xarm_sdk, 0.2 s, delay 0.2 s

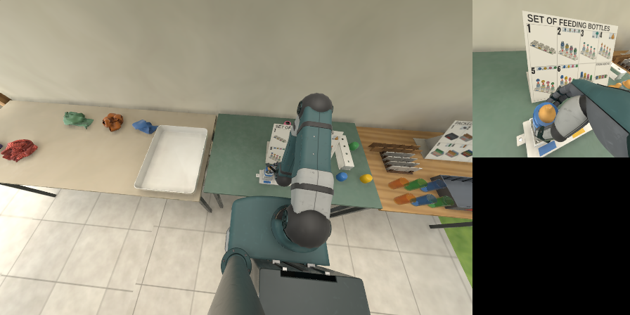R 416 -2 133, 21 44 -88, 71 -68 -18, 52, tips 16 14 125, 24 81 126, 7 81 126. Base. Camera 4 178 1037, 46 4 -88, 9 -100 0
arm.set_servo_cartesian([415.6, -2.5, 132.8, -168.6, -26.8, 40.7])
arm.set_gripper_position(459)
arm.move_thumb(15.5, 14.2, 124.8)
arm.move_index(24.3, 80.7, 125.9)
arm.move_middle(6.7, 81.4, 125.6)
base.move(0.0, 0.0, 0.0)

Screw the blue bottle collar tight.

arm.set_servo_cartesian([416.6, -0.5, 133.4, -170.2, -13.7, 60.4])
arm.set_gripper_position(527)
arm.move_thumb(15.5, 10.2, 124.8)
arm.move_index(24.1, 84.1, 125.9)
arm.move_middle(6.7, 84.8, 125.6)
base.move(-0.2, 0.0, 0.0)
